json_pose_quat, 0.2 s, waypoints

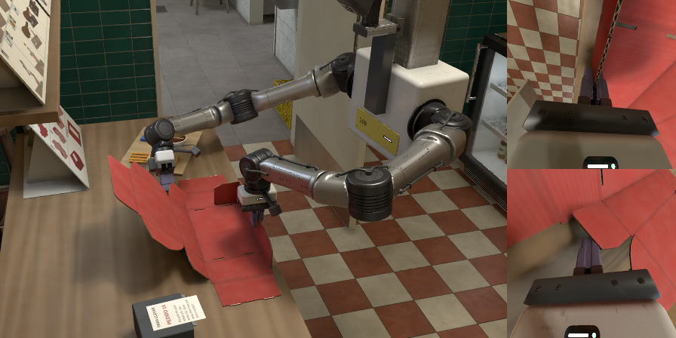R 676 -196 43, 11 70 -71, 11 70 70, 0. L 521 80 60, 1 0 -100, 99 -16 1, 3. Base. Camera 1130 1274 1022, -38 -77 -51, -90 44 2
{"right": {"position": [0.676, -0.196, 0.043], "rotation": [0.031, 0.074, 0.922, 0.380], "gripper": 0.000}, "left": {"position": [0.521, 0.080, 0.060], "rotation": [0.002, 0.762, 0.647, 0.002], "gripper": 0.003}, "base": [0.000, 0.000, 0.000]}

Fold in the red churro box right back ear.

{"right": {"position": [0.640, -0.157, 0.073], "rotation": [0.035, 0.069, 0.920, 0.384]}, "left": {"position": [0.519, 0.079, 0.056], "rotation": [0.002, 0.763, 0.647, -0.001], "gripper": 0.000}}
